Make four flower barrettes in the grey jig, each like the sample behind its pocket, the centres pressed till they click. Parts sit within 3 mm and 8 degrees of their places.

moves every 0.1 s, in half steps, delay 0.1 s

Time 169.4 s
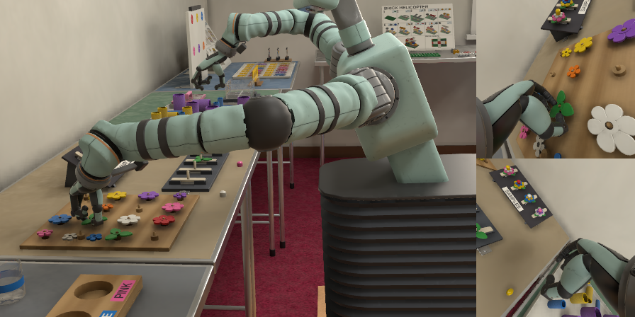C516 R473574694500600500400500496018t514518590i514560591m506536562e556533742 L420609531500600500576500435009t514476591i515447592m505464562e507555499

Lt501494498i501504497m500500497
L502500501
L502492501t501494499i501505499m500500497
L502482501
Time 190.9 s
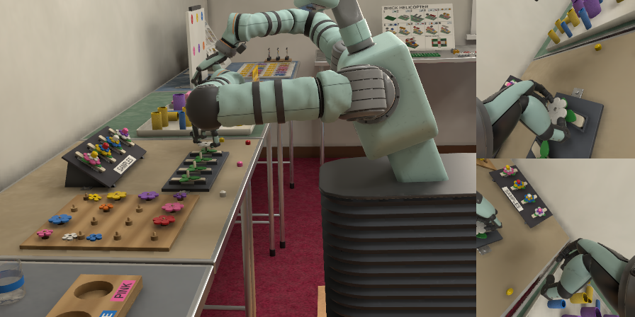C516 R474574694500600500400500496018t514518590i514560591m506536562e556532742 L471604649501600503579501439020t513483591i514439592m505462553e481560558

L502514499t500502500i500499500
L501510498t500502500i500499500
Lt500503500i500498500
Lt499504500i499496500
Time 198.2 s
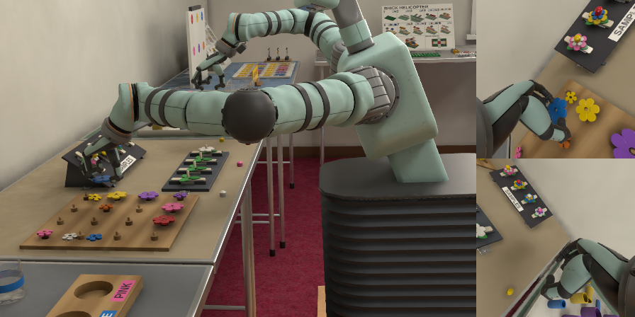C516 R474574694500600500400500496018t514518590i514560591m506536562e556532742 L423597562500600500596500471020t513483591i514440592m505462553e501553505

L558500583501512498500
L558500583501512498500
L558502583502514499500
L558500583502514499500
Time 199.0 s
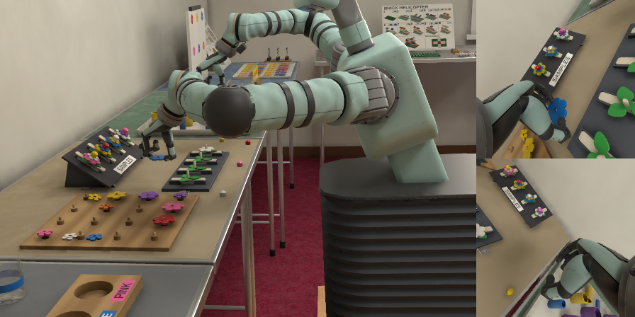C516 R474574694500600500400500496018t514518590i514560591m506536562e556532742 L448597599500600500588500453020t513483591i514440592m505462553e492553517

L558502583501512498500
L557504578501512498500
L552506573502512501500
L546506565502512501500
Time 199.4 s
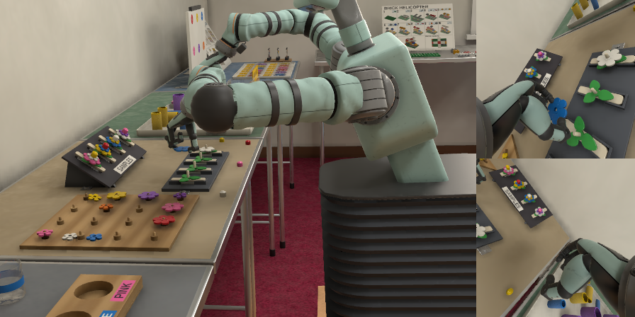C516 R474574694500600500400500496018t514518590i514560591m506536562e556532742 L461598618500600499583499445020t513483591i514440592m505462553e485554530

L537508548500508500500
L524508532500504500500
L513506514
L506504502502502499500
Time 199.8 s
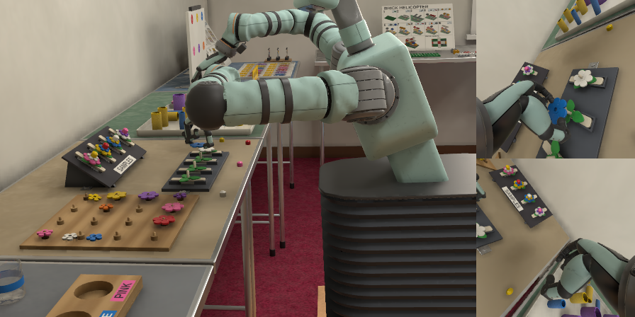C516 R474574694500600500400500496018t514518590i514560591m506536562e556532742 L468599629500600499580500440020t513483591i514440592m505462553e482555540

hold
hold
L501500498
hold
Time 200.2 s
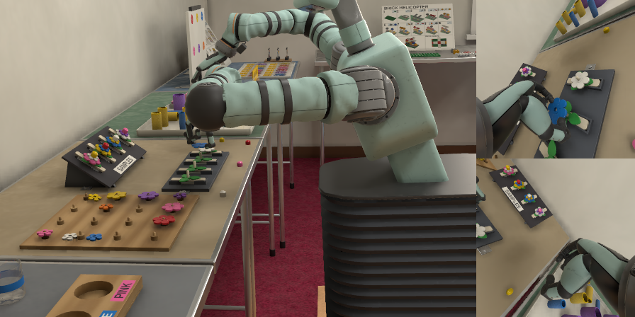C516 R474574694500600500400500496018t514518590i514560591m506536562e556532742 L469599630500600500579500439020t513483591i514440592m505462553e482556540

hold
L501500496
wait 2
L501502498
hold
L502506499502500501500
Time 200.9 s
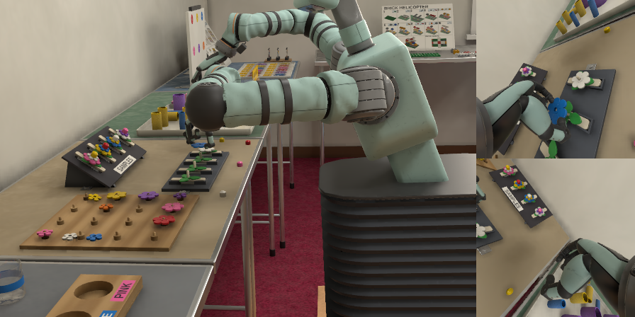C516 R474574694500600500400500496018t514518590i514560591m506536562e556532742 L469599630500600500579500439020t513483591i514440592m505462553e482556540

L503516497504498499500
L503522497505498497500
L502520499
L502518499t500497499i500503499
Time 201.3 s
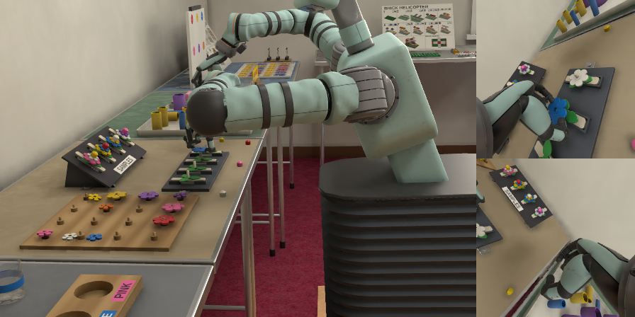C516 R474574694500600500400500496018t514518590i514560591m506536562e556532742 L469602629502600503580500440020t513483591i514440592m505462553e483558539

L502518499t500500499i500501500
L501516498t500501500i500499500
L501512498t500502500i500499500
L502508499t500503500i500498499
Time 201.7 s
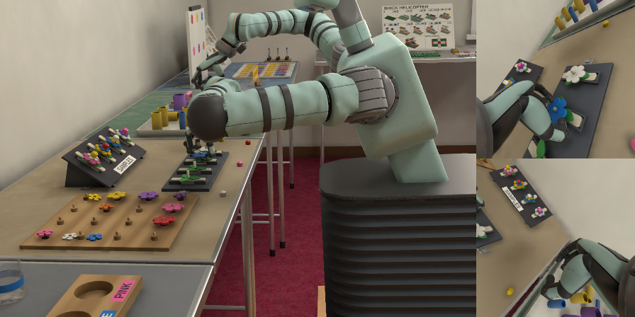C516 R474574694500600500400500496018t514518590i514560591m506536562e556532742 L469606629502600503580500440022t513484591i514438592m505462553e483561539

Lt499503500i500498500
Lt498504500i499496500
Lt500502500m500501504
Li500498500m500502506
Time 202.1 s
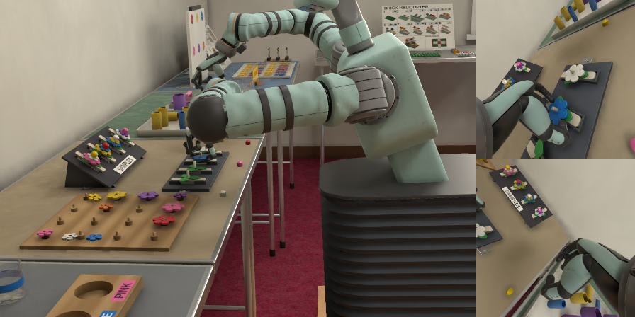C516 R474574694500600500400500496018t514518590i514560591m506536562e556532742 L469606629502600503580500440028t512488591i513435592m505462553e483561539

L501498498t501499500m500501506
L501492498m500500505
L502484499m500500504
L502476499
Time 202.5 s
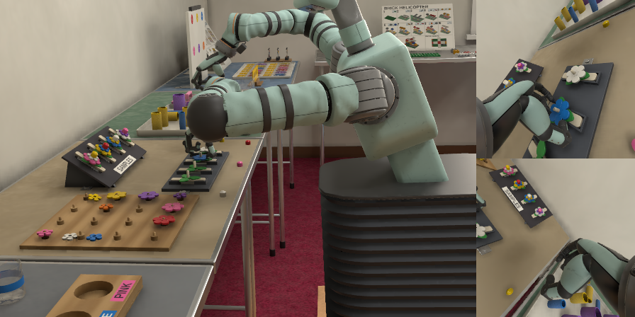C516 R474574694500600500400500496018t514518590i514560591m506536562e556532742 L469605629502600503580500440027t513488591i513434592m505463560e483561539

L496474491t500502500i500498500e500474492
L488476478500502500500
L478482461500506500500
L465490440500508500500
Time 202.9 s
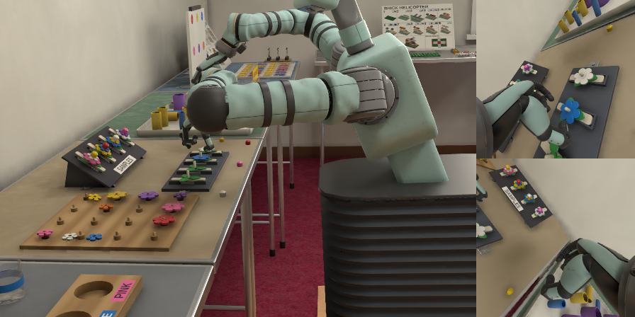C516 R474574694500600500400500496018t514518590i514560591m506536562e556533742 L467599626502600503579500439029t513490591i513432592m505464562e483556537

L454496425500510500500
L447498415499512502500
L444502412499512502500
L442502411498512501500
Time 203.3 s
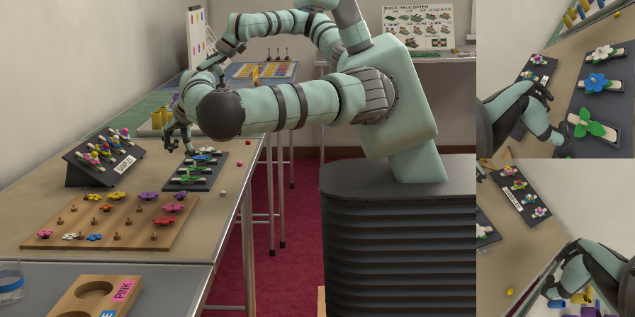C516 R474574694500600500400500496018t514518590i514560591m506536562e556532742 L456598609501600502574501432030t513490591i513432592m505464562e489556522

L442502409498512501500
L442502409499512502500
L442502411499512502500
L444504412498512501500
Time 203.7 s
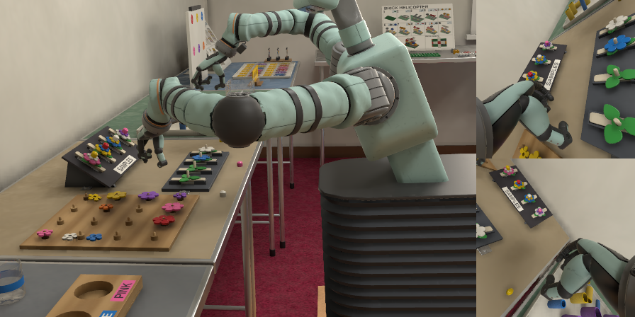C516 R474574694500600500400500496018t514518590i514560591m506536562e556533742 L442598589501600502567501426030t513490591i513432592m505464562e497556510

L445506414498512501500
L451506422498512501500
L461508437498510501500
L473508455498506501500
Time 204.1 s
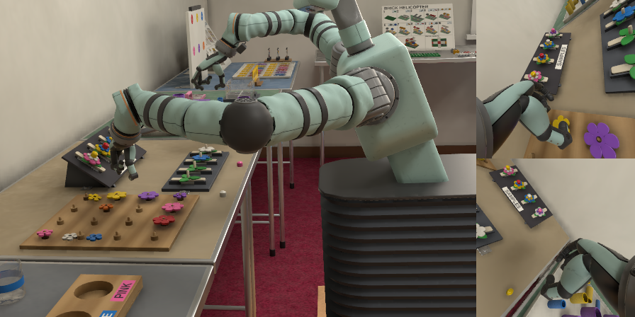C516 R473574694500600500400500496018t514518590i514560591m506536562e556533742 L430599571501600501560500420030t513490591i513432592m505464562e500558506

L485508473
L494504490
hold
hold
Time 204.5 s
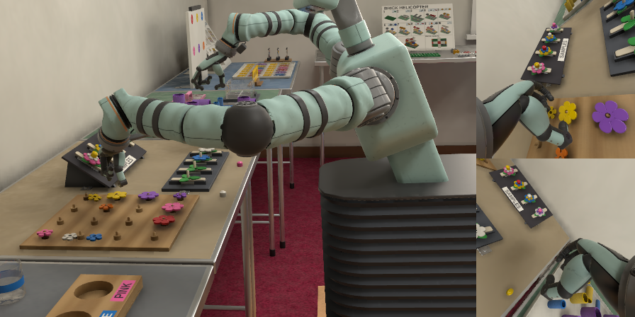C516 R474574694500600500400500496018t514518590i514560591m506536562e556532742 L427600566500600500558500419030t513490591i513432592m505464562e500559506

hold
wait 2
L504502501
hold
hold
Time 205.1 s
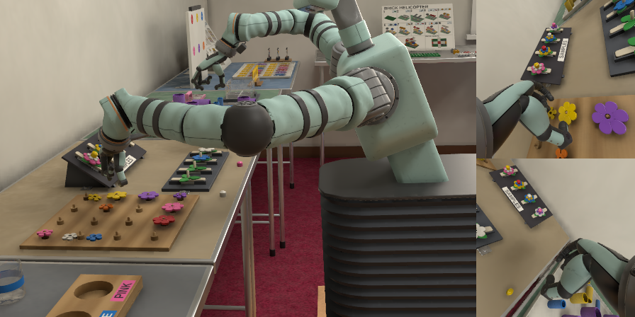C516 R474574694500600500400500496018t514518590i514560591m506536562e556532742 L427601567500600500558500419030t513490591i513432592m505464562e500559506

hold
L501518502
L499536504
L499540504
L501534502t500497500i500503500
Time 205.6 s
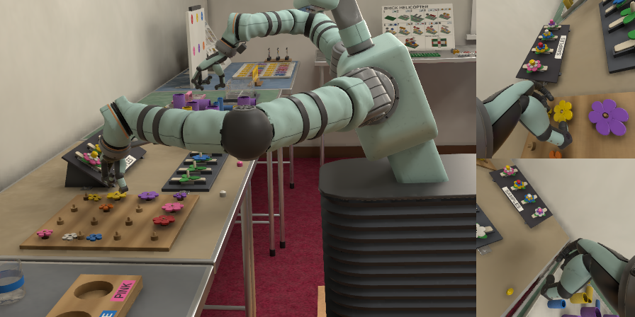C516 R474574694500600500400500496018t514518590i514560591m506536562e556532742 L427605567500600500558500419030t513490591i513432592m505464562e500561506

L502520501t500495500i500505500
L501506502i500505500
Lt501496500i501505500
Li501505500
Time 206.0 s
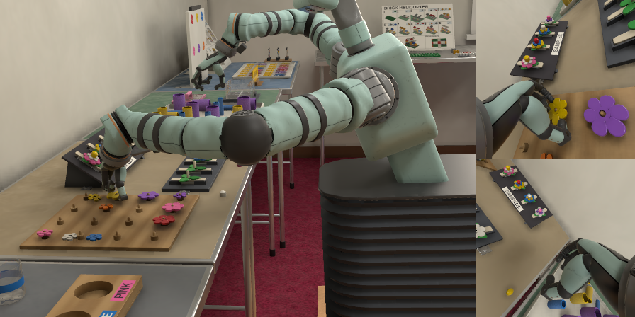C516 R474574694500600500400500496018t514518590i514560591m506536562e556532742 L427609568500600500558500419023t513486591i513437592m505464562e499563507

Lt500502500i501505500
Lt500501499i500501499
Lt500498499i500502499m500500499
Lt500494499i500504498m500500497
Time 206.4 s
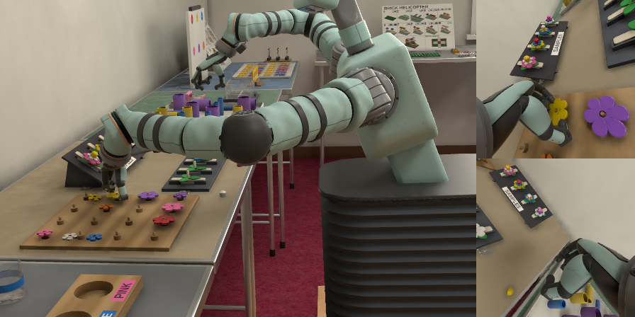C516 R474574694500600500400500496018t514518590i514560591m506536562e556532742 L427609568500600500558500419023t514487591i514440591m505464562e499563507

Lt500494499i501505498
L502500499t500494499i501507498m500500497
L502490499t500494499m500500497
L504480501
